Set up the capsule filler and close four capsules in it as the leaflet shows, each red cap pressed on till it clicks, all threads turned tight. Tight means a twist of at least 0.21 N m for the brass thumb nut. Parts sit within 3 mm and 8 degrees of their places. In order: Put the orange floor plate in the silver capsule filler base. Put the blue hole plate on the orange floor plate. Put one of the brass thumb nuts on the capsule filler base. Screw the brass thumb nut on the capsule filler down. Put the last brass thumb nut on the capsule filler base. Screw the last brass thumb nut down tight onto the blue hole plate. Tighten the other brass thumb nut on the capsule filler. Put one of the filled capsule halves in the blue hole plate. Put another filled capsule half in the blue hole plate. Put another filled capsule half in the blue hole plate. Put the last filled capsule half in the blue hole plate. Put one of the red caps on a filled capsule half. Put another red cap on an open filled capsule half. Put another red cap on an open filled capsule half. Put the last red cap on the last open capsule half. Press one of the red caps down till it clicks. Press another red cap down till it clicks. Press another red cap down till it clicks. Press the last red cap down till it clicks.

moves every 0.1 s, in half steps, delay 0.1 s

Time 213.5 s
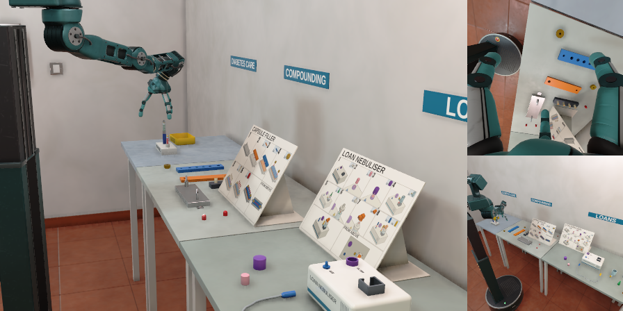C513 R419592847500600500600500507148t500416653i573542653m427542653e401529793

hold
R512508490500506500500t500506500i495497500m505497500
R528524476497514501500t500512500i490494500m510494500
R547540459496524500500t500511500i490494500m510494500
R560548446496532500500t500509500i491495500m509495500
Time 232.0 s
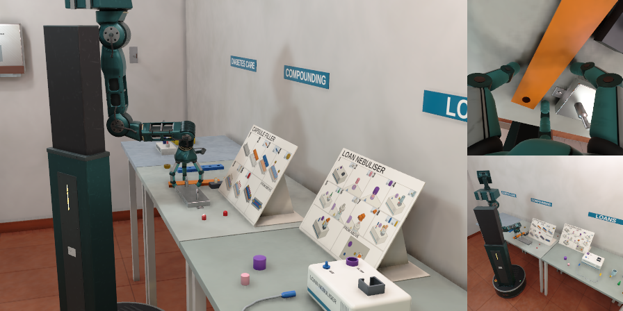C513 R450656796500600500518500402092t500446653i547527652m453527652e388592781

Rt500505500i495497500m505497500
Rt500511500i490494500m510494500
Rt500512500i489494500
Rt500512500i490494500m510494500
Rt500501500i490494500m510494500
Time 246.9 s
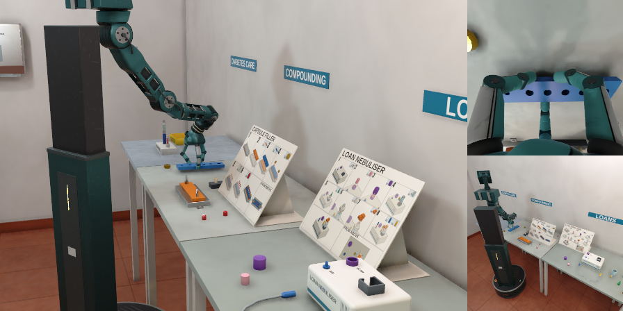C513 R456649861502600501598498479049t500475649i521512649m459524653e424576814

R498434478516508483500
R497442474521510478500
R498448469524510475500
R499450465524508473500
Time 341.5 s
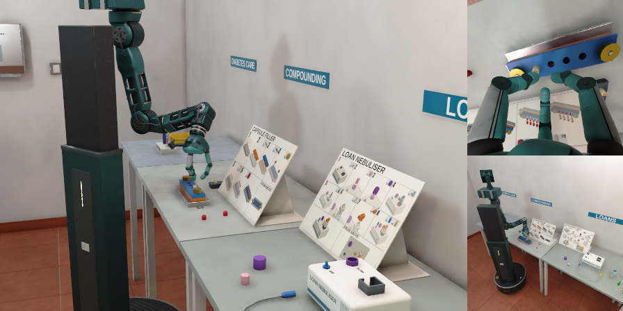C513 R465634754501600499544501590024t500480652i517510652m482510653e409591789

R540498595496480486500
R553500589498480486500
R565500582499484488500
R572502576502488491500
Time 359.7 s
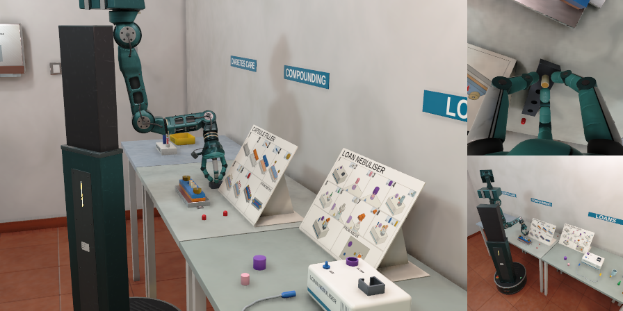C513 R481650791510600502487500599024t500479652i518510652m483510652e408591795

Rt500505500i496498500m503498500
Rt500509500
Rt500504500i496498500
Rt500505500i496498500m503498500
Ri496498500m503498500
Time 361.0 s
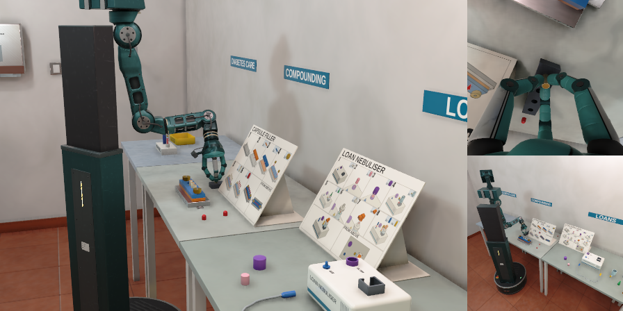C513 R481648791510600502487500599009t500489652i511506652m488507651e408591795

R486426487499490502500
R472430474497480505500
R459456461498470507500
R451480455498464507500
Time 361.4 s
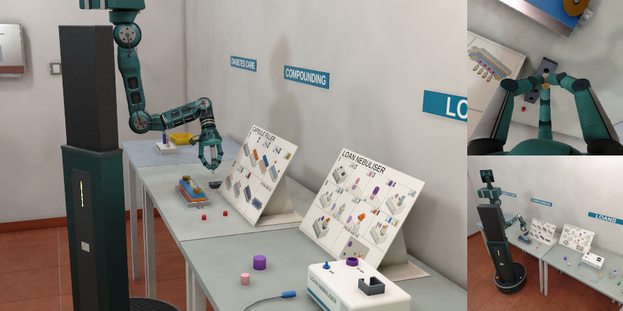C513 R475635786507600502473500596009t500489652i511506652m488507651e403592793

R450492453499462504500
R450498453501462502500
R448500452502462499500
R448502452503462497500
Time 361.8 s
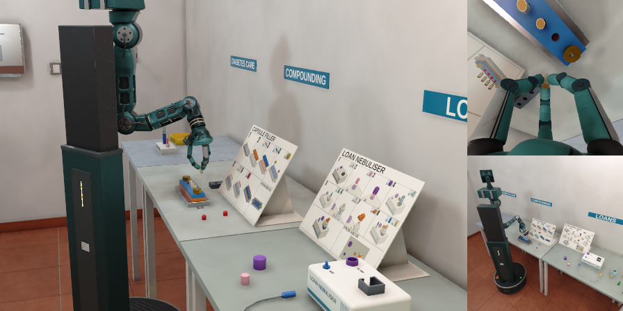C513 R463634775504600504444499583009t500489652i511506652m488507651e389591793

R448506454503462495500
R457512462502470493500
R472522474501480496500
R486522487499490498500
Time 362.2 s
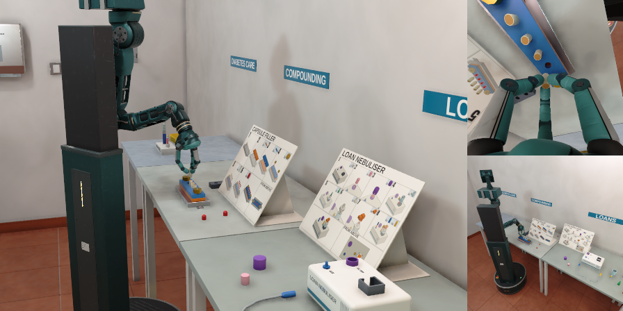C513 R456636768507599507430500571009t500489652i511506652m488507651e378590799

R495514495
hold
hold
hold
R501506502
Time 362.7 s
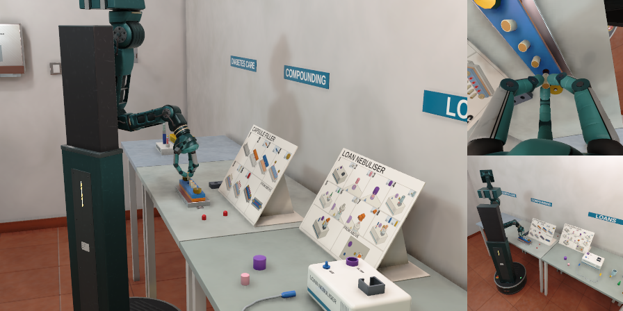C513 R455638768507600507429500570009t500489652i511506652m488507651e378589800

R502514501
R502520499500498500500
R502522499
R500518500
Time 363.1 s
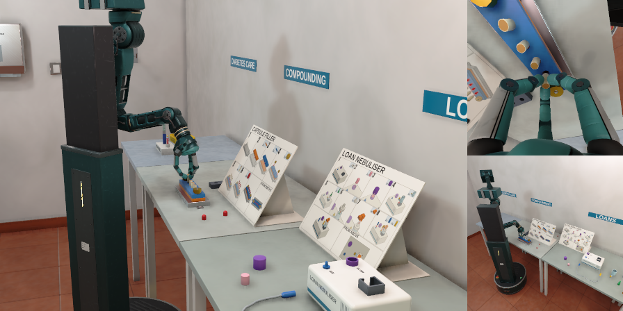C513 R455641768507600507428500569009t500489652i511506652m488507651e378589800

R500512500
R500506500
hold
hold
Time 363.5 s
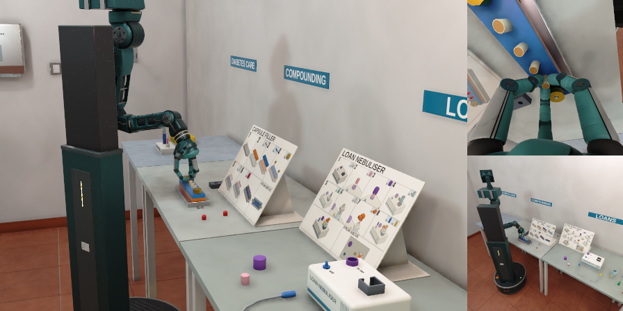C513 R455643768507600507428500569009t500489652i511507652m488507651e377589800

Rt500505497i493496496m507496496
Rt500502499i497499499m502498499
Rt500499500i501500500m499500500
Rt500499500m499501500
Rt500498500i501501500m498501500
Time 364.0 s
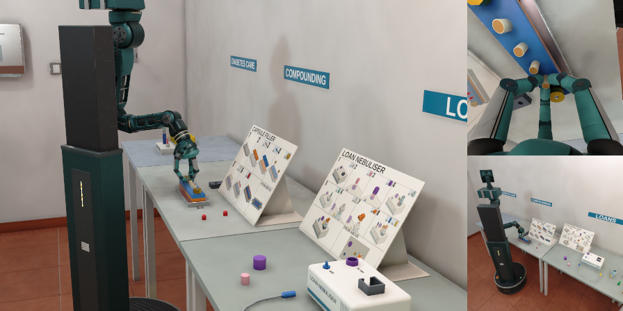C513 R455643768507600507428500569011t500488652i512507652m487508652e377589800

Rt500498500i502501500m498501500
Rt500494500i505503500m496502500
Rt500494500m496502500
Rt500495500m498501500
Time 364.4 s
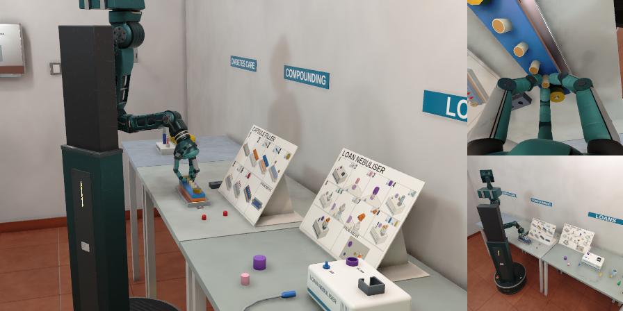C513 R455643768507600507428500569019t500483652i515509652m484509652e377589800

hold
Rm499500500
hold
hold
R500480500t500498500i502501500m498501500
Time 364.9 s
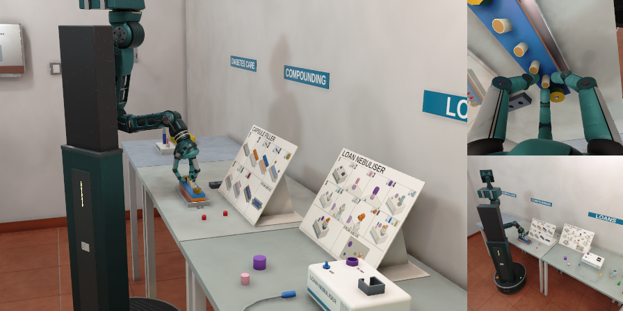C513 R455643768507600507428500569024t500480652i518510652m482510652e377589800

R503462503
R527454516497494503500
R553458529493486506500
R573474541491482506500
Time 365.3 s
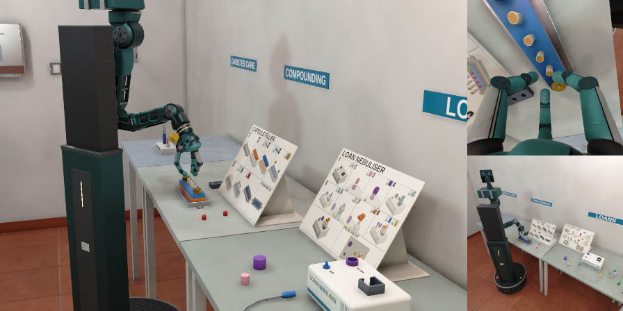C513 R461635771505600505425500566028t500478652i520511652m481511652e382590796

R583492546491480506500
R585500548495478505500
R578500545497480503500
R561498535498484501500
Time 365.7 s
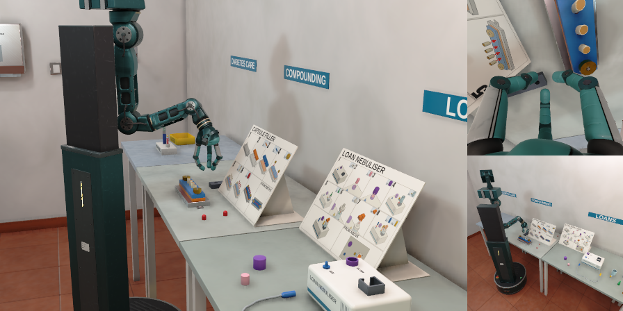C513 R478634780500600500416500554028t500478652i520511652m481511652e399592792

R542498524500488500500
R522500513
hold
hold
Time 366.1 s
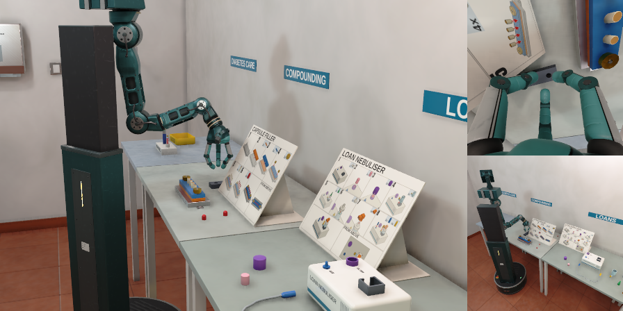C513 R484634784500600500413500549028t500478652i520511652m481511652e404591793

hold
R500498500
Re502510499
R500498500e506522500
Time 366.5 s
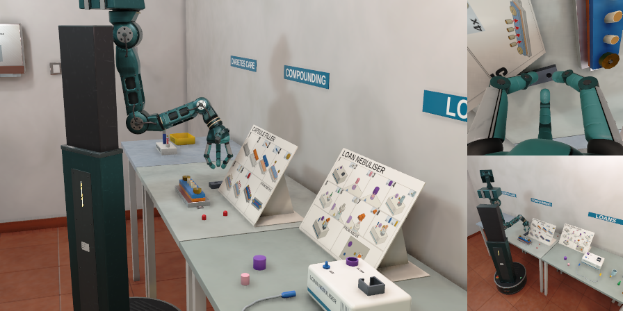C513 R484634784500600500413500549028t500478652i520511652m481511652e404592793

Re508528500
Re510528499
R500500500e508526500
R500502500e506518500
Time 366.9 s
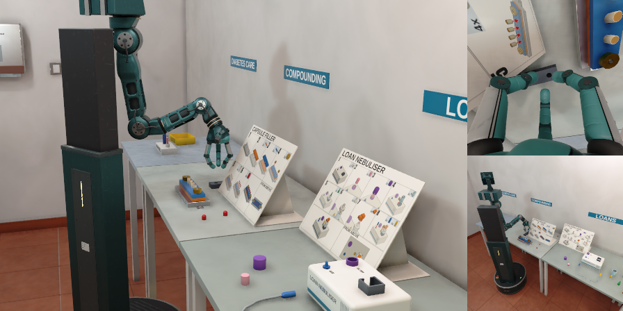C513 R484634784500600500413500549028t500478652i520511652m481511652e406598793

hold
hold
hold
hold
R502490524498498501500
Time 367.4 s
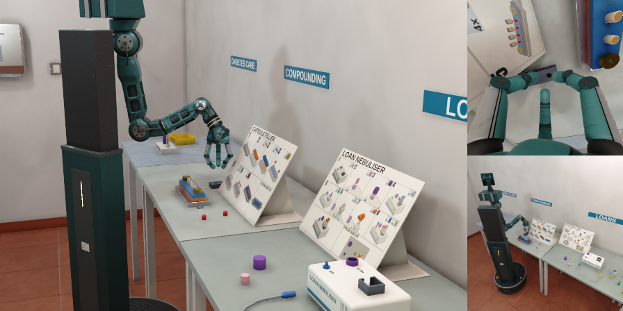C513 R484634784500600500413500549028t500478652i520511652m481511652e406599793

R508482552496494499500
R523478577495492497500
R538478589496492499500
R557482590494492500500
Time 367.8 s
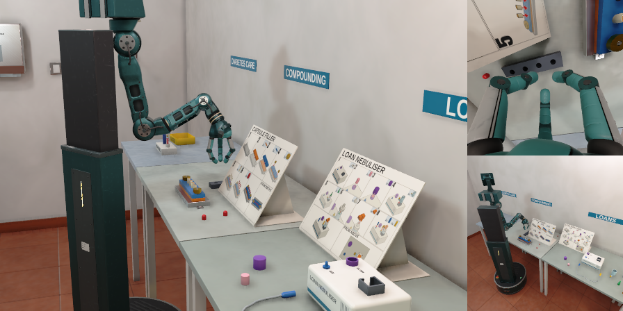C513 R488629798501600497411503545028t500478652i520511652m481511652e412598796

R570488583494492500500
R581492570496492501500
R592494556499492502500
R598498534501492502500
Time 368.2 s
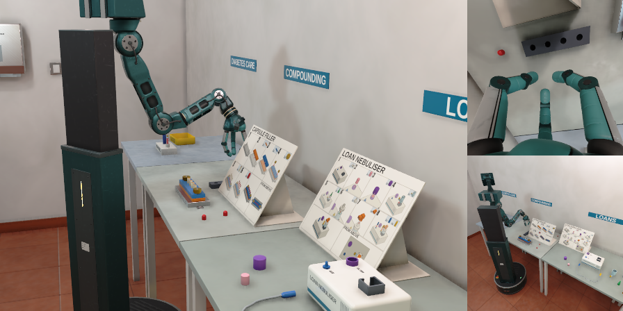C513 R506627814500600493408503539028t500478652i520511652m481511652e430592804

R603504512502492501500
R601512481506494500500
R593524459510496499500
R567552455510496499500
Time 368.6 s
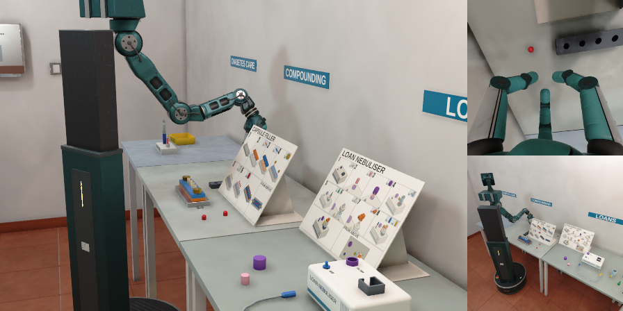C513 R527630812499600496406500535028t500478652i520511652m480511652e447582805

R540576463508498498500
R515574477505500497500
R502556491
R498532499
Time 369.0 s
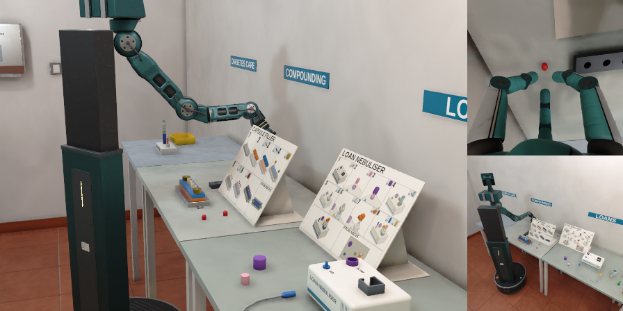C513 R532644807499600500406499534028t500478652i520511652m480511652e451579802

hold
hold
R499500498
R499502498
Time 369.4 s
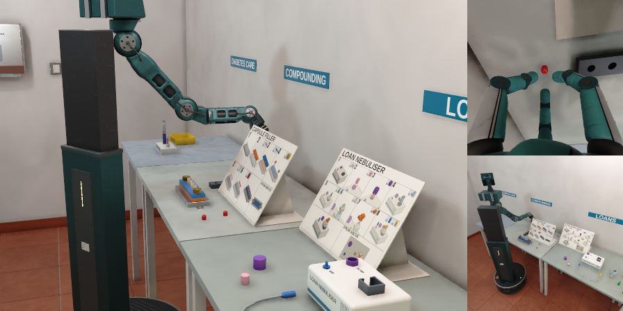C513 R532645807500600500406500534028t500478652i520511652m480511652e451579802

R501514498
R501528498
R501536498
R501538498500498500500
